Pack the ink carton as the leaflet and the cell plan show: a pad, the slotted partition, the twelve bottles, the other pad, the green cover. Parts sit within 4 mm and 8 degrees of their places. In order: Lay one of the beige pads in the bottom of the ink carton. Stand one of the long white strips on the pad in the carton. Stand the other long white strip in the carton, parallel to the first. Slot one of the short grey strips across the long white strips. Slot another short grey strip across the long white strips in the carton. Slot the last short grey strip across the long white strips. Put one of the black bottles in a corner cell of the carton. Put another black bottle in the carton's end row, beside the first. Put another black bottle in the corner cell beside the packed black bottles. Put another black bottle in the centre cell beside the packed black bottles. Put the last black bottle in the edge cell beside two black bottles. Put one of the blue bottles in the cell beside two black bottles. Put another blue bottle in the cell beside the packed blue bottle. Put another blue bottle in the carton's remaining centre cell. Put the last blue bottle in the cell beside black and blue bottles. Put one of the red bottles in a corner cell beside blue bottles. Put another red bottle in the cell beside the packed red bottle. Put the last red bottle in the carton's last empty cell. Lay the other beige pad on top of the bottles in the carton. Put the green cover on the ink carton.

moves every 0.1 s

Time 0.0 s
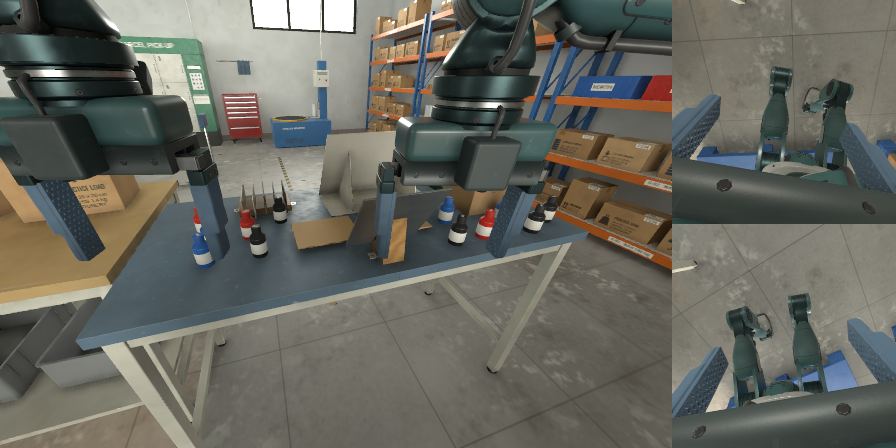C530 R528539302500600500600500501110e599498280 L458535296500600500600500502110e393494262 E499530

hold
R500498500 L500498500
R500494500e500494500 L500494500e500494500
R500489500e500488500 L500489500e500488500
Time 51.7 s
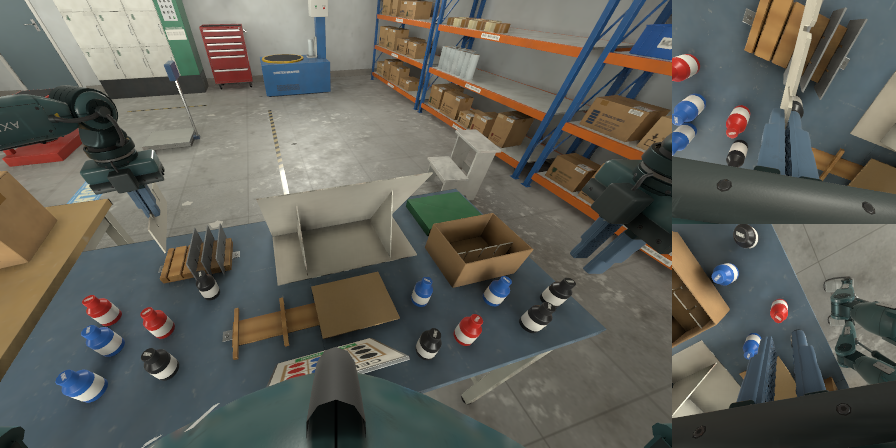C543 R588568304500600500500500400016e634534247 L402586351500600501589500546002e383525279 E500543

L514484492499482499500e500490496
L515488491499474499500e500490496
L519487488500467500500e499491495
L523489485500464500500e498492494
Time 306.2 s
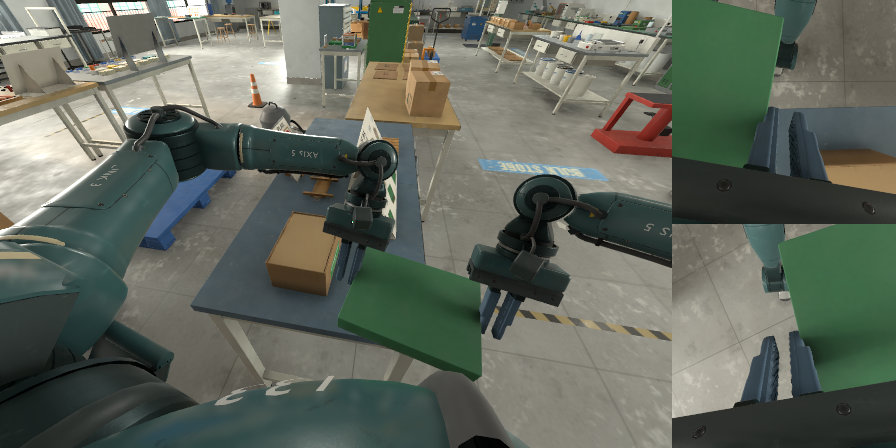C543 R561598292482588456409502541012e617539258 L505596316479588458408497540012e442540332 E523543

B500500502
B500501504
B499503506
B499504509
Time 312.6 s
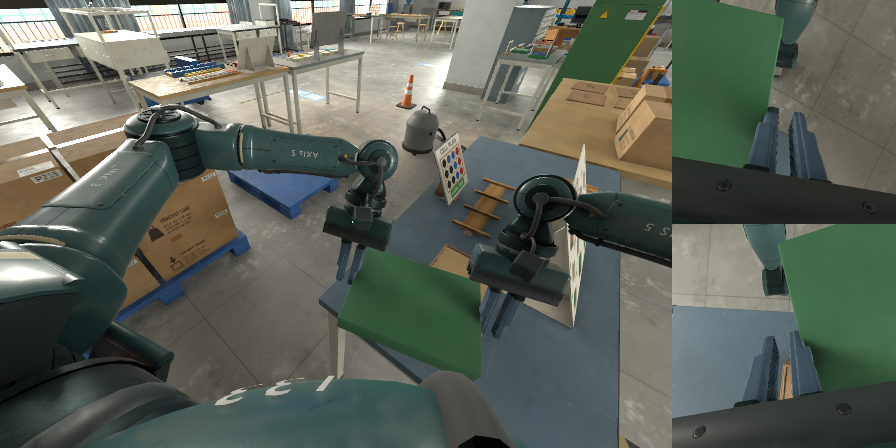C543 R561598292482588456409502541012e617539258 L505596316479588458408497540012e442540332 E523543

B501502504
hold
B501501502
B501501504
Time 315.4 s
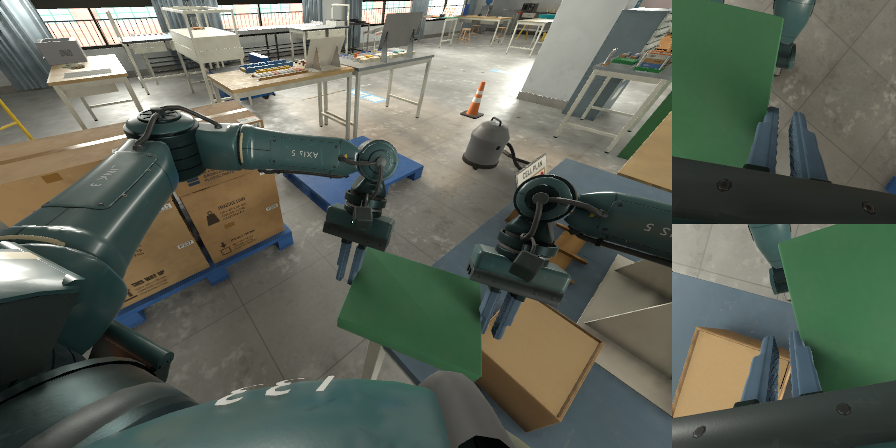C543 R561598292482588456409502541012e617539258 L505596316479588458408497540012e442540332 E523543

hold
L507499496
hold
hold
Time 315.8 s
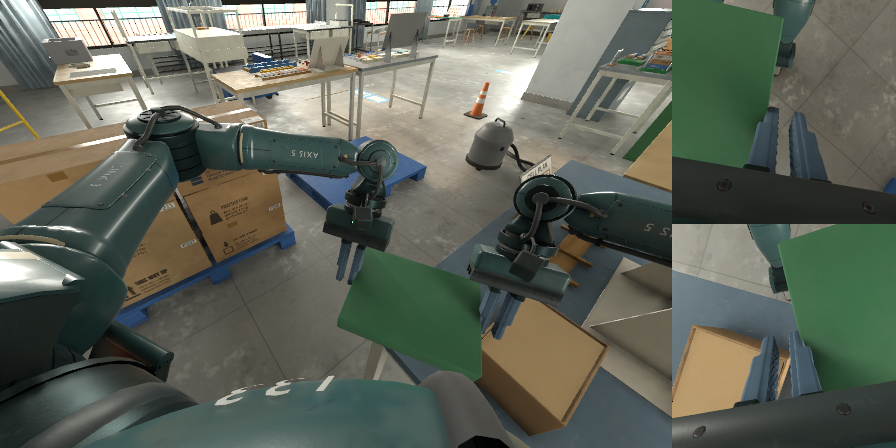C543 R561598292482588456409502541011e617539258 L505596316479588458408497540012e442540333 E523543

hold
R504502509501495501500 L514503492499494497500
R517507515501489501500 L522507487499488497500
R526511520501485502500 L530510483499484498500
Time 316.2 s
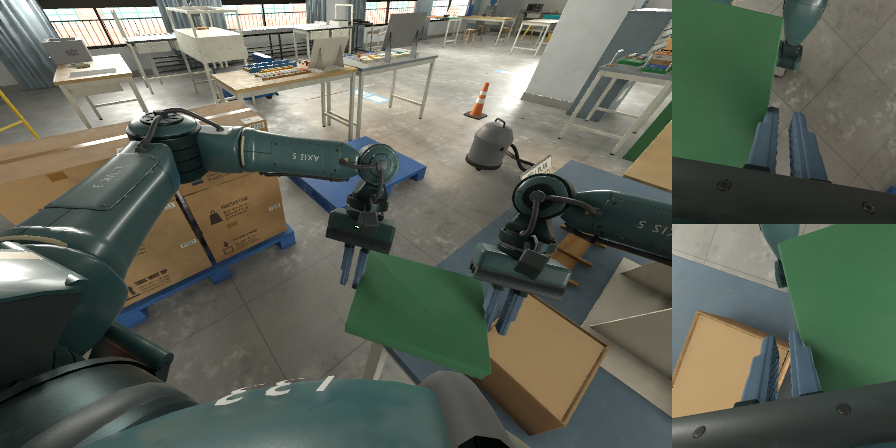C543 R565599294485588455407502535011e617539259 L507598315482588457406498534012e443541333 E523543

R532513521501482502500 L537512480499482498500
R536513521501481502500 L543513477499480498500
R538513521501481502500 L548513477499480497500
R539513519501481501500 L551513477499480497500
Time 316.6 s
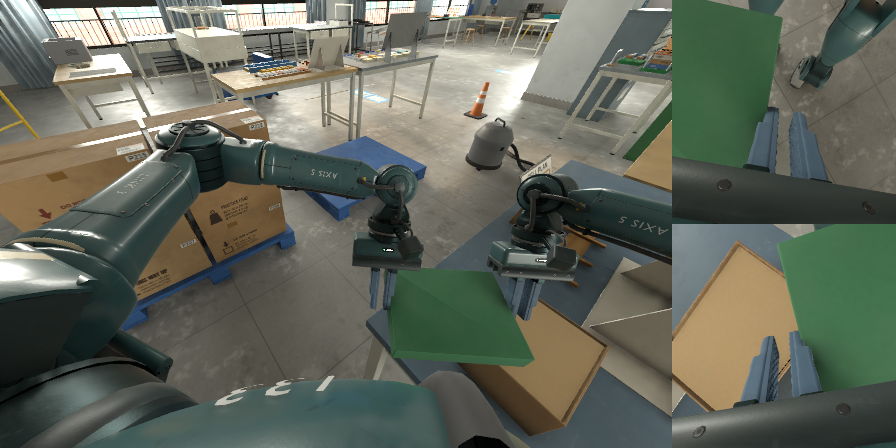C543 R584605303498588452400501507012e614542262 L522604306496588453400498505012e451545333 E523543

R539513517501481501500 L554511477499481498500
R539511515501482501500 L556508478500482498500
R539507515501483502500 L557505480500482498500
R538501517500483501500 L558500483500482497500
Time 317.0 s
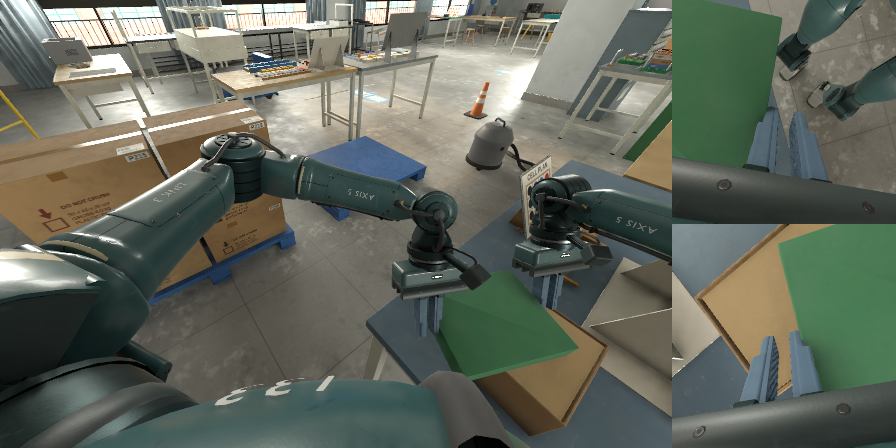C543 R600609309509588453401501483012e612543264 L540608298506589454402497482012e465548331 E523543

R537496520500482501500 L559495485500482497500
R535490521500482501500 L559489489500482498500
R534486521500484501500 L558484492500483498500
R529484520500486501500 L553482495500485498500
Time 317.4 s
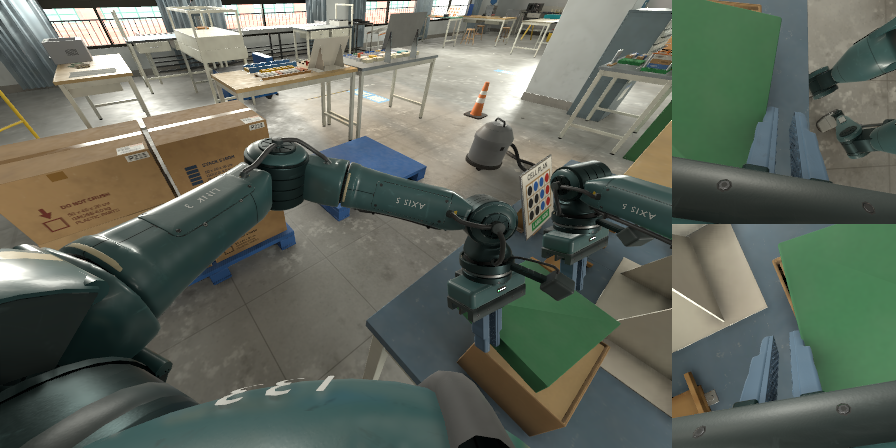C543 R620606319521588458410501457012e607542269 L566605291519589457411498455012e482547326 E523543

R523484518500487501500 L546483498501487498500
R516486514500490500500 L536486500501489498500
R510490509500493500500 L526489502501492498500
R503495505 L515493503
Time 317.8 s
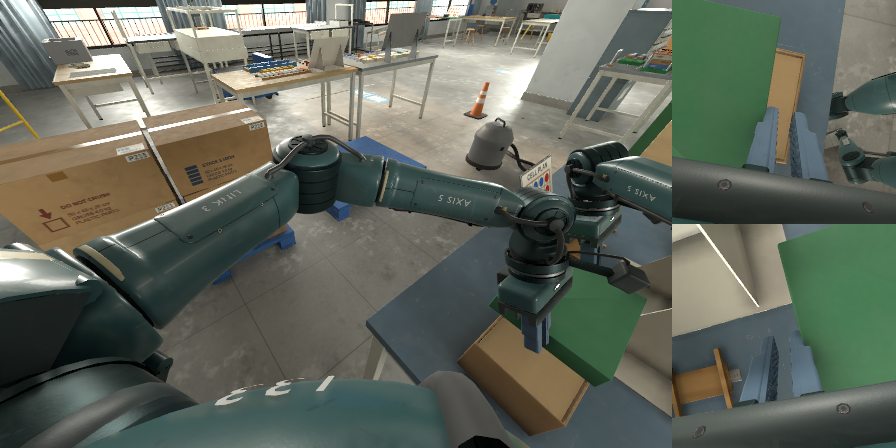C543 R629600325527588462417501444012e603540272 L580600290525589461418498442012e492544321 E523543

R499498501499499501500 L508497503500498498500
hold
R496501499
R495502498 L502500503
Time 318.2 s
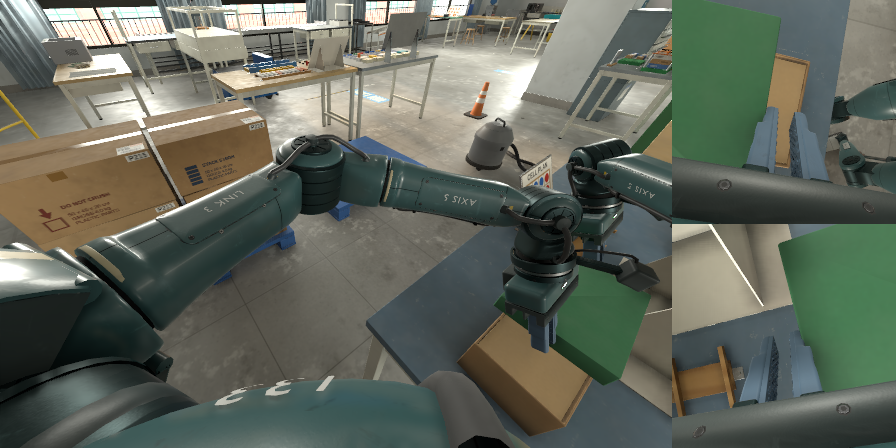C543 R629600325528588462418501442012e602540273 L581599290526588461419498441013e492544320 E523543

R491508493498501501500 L498504499499500498500
R488514487497502501500 L493510494498501498500
R484521482495503500500 L489515490496502498500
R482523479494503500500 L487517488495502498500
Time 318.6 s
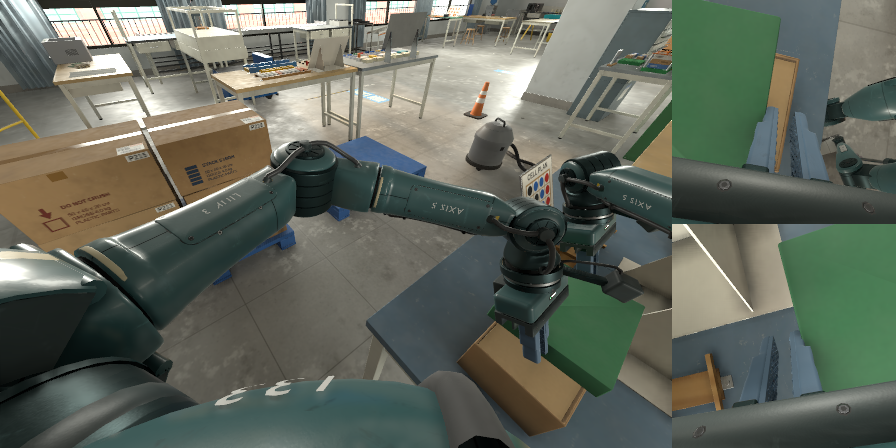C543 R626605321528586458417500444012e605542271 L577603286526587457418497443013e489547322 E523543

R484522481495502500500 L488516490496501498500
R487518485496502500500 L492513493497501498500
R491515491497502501500 L497512497
R493514495 L500512500
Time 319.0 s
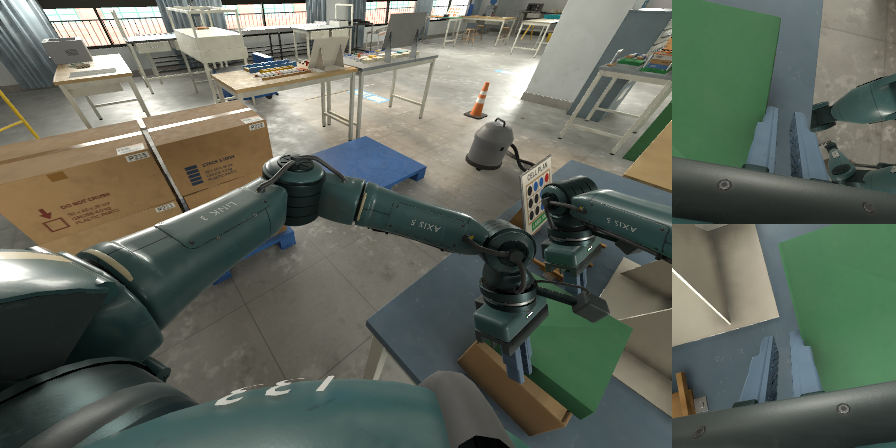C543 R623612316528584453416498446013e606546269 L572609282526584452417495445013e485552323 E523543

R494513496 L502511501
R495511496 L503510501
R495506495 L503506499
R495503493 L503502497
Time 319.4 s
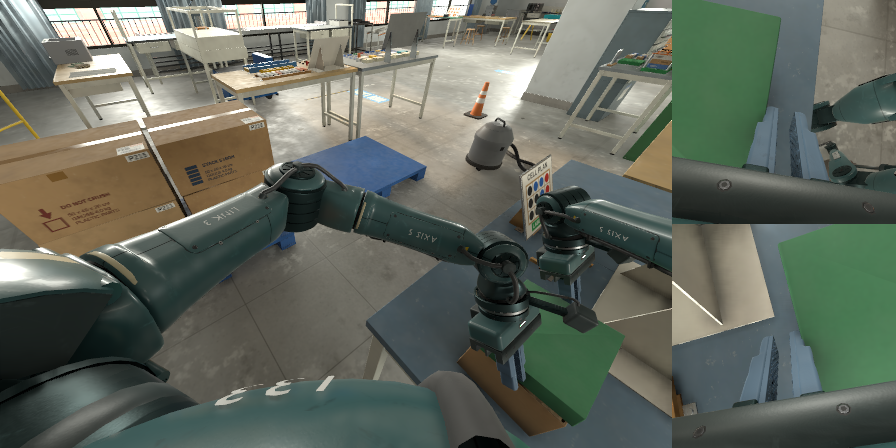C543 R622617315528584453416497446012e607548269 L572614281526584452417494445013e485555323 E523543

R495501491 L502499496
R495501491 L502500496
R494502493502501501500 L502503497503500498500
R495503495504501501500 L503507498505500498500
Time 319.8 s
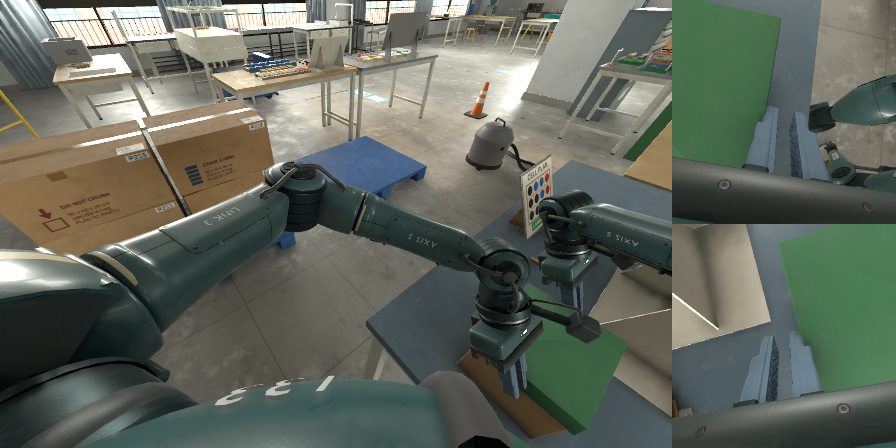C543 R621617312528584454416498446012e610547266 L571615278527584453417496445013e486554322 E523543

R496504496506501501500 L504510500507500499500
R496505497506500501500 L504510501507500499500
L503506501505500498500
hold
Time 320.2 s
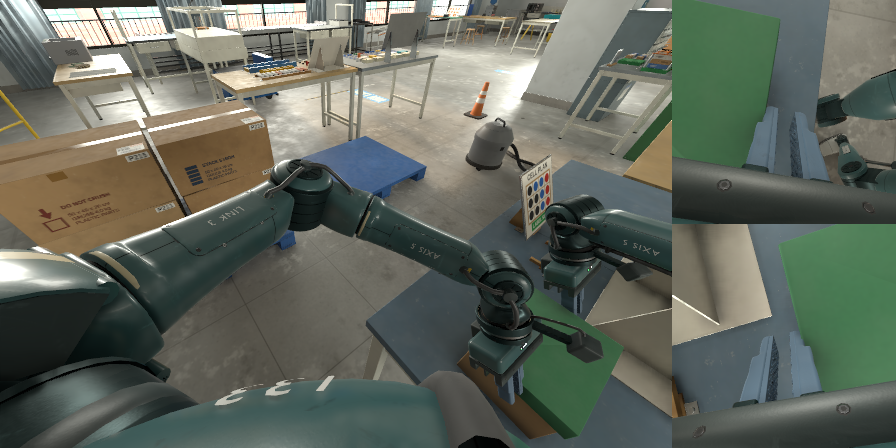C543 R622619312528588461416503446012e613546262 L571619278527588461417501445013e488553322 E523543

hold
R495501498500501501500
hold
hold
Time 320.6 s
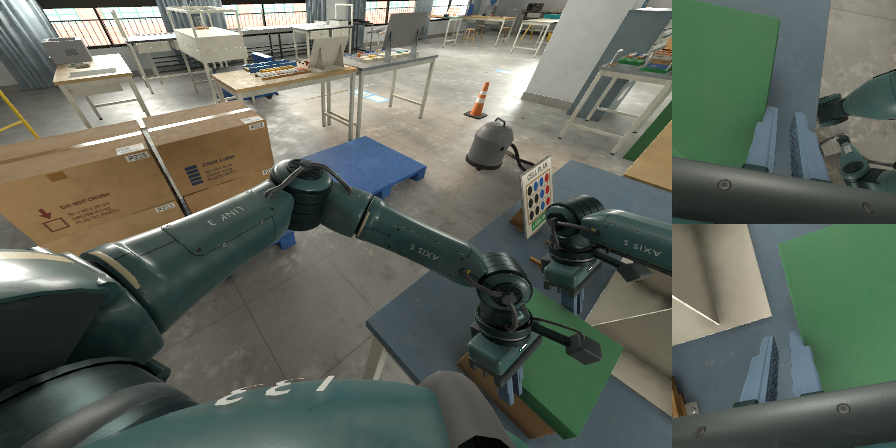C543 R622619311528588462416503446012e614546262 L571620278527588461417501445013e487553322 E523543

R495506498 L504503503
R496510499 L504508503
R496512500 L504510504
R496511500 L504509504
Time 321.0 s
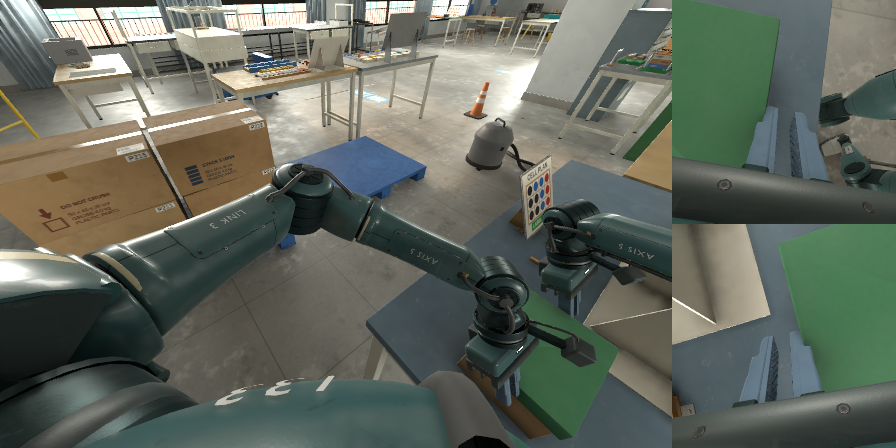C543 R622621312528588461416503446013e613548263 L571622278527588461416501445013e488555321 E523543

R495507499 L503505504
hold
hold
R500505502 L499501501
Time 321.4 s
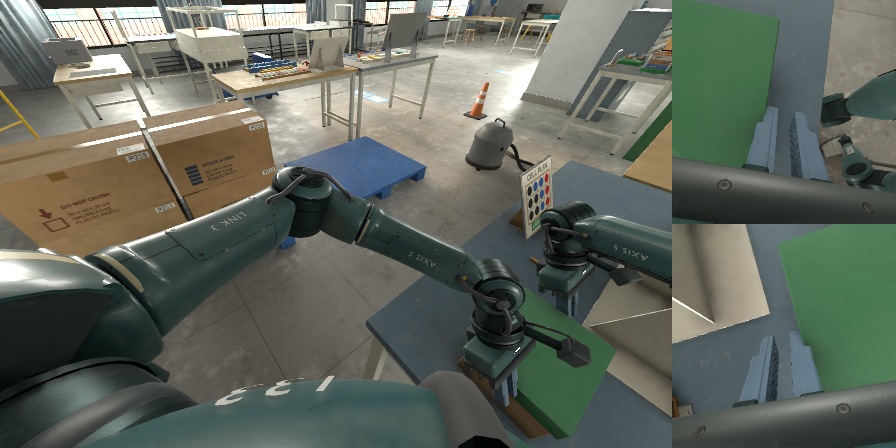C543 R622622312528588461416503446012e612548264 L572624278527588461416501445013e488556321 E523543

R505504504 L495500498
R507498505 L493496496
R508492505 L493489496
R506479505 L495477497
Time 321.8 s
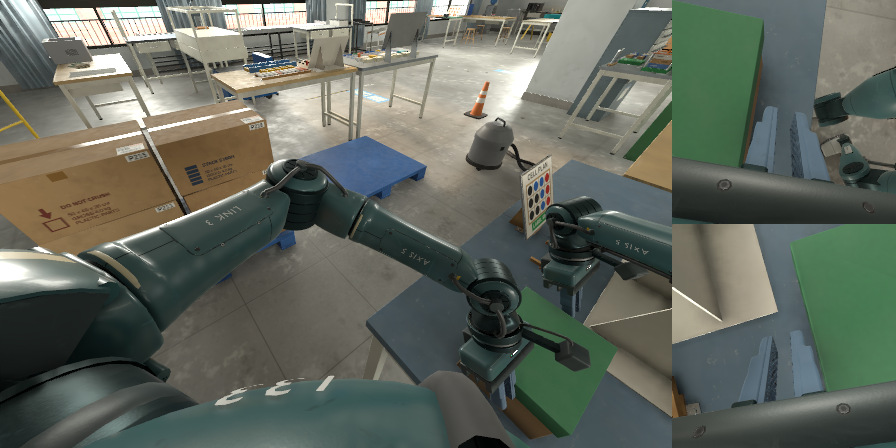C543 R624620314527588461416502446014e611548264 L568621277528588461417502445014e486554323 E523543

R504466504500500500536 L496467497500500500536
R506459504 L493461496
R510457506 L490457494
R513455509 L488455492
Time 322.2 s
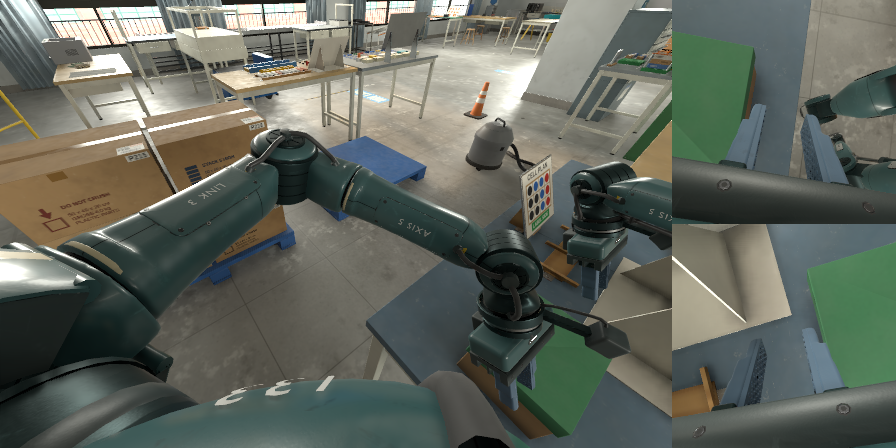C543 R628603316527588461416502446039e612540264 L565603274528588461417502444038e483544325 E523543

R514455510 L487455491
R511463508 L488463492
R508475505500500499500 L492475495
R505487503 L496488497
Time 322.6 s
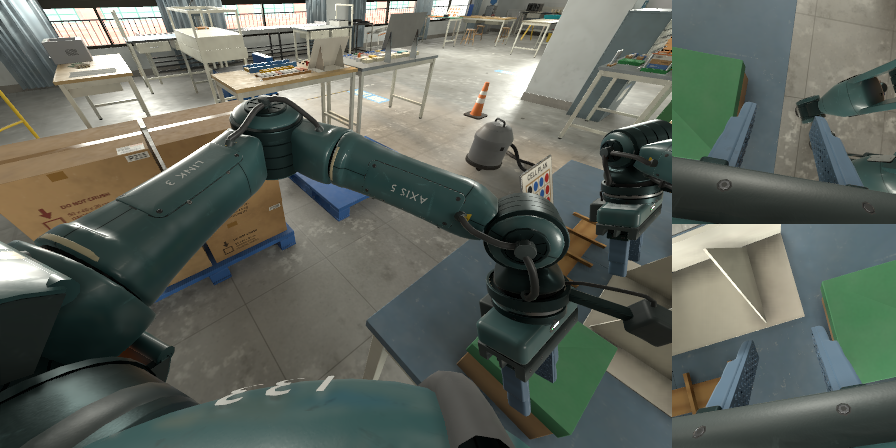C543 R632590319527588461416502446050e610534266 L561590272528588461417502444050e480535327 E523543

hold
L500500500
hold
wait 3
L501500500
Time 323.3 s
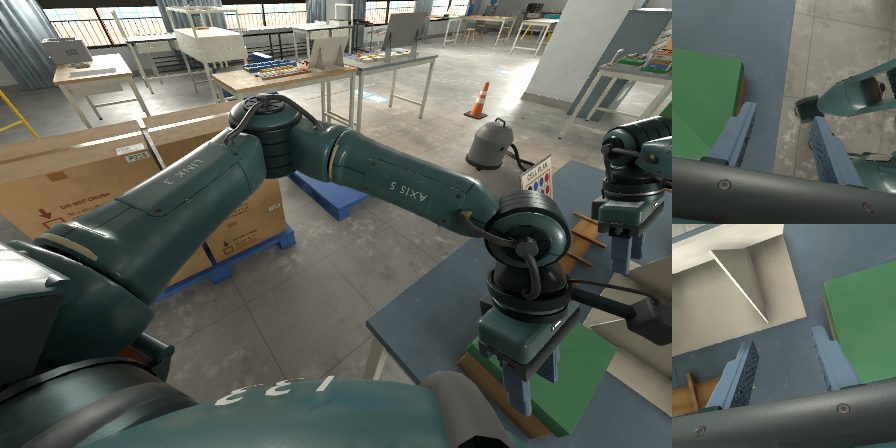C543 R632589319527588461416502446050e610533266 L561589271528588461417502444050e479534327 E523543

hold
hold
hold
hold
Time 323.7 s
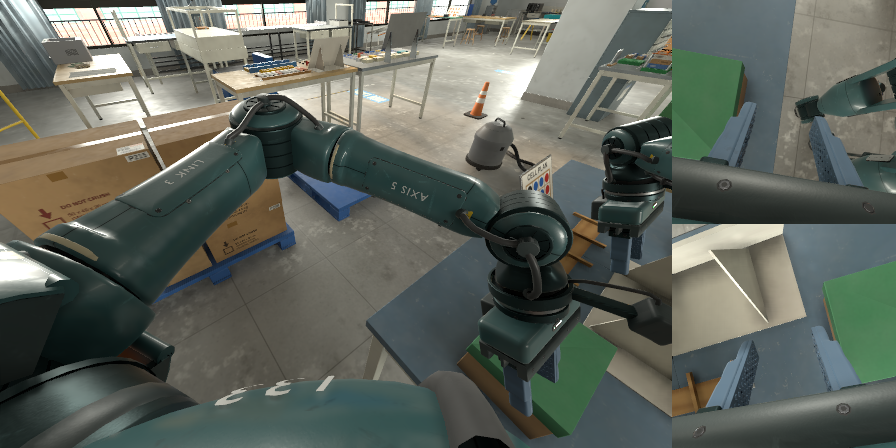C543 R632589319527588461416502446050e610534266 L561589271528588461417502444050e479534327 E523543

hold
hold
hold
hold
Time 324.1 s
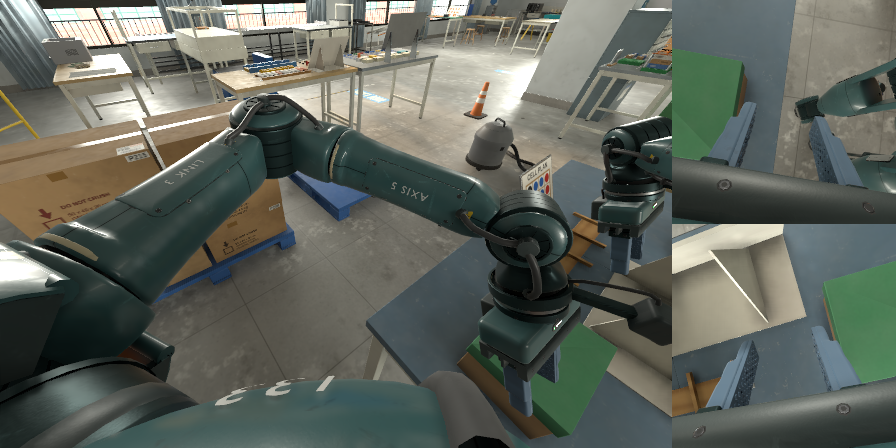C543 R632589319527588461416502446050e610534266 L561589271528588461417502444050e479534327 E523543

done
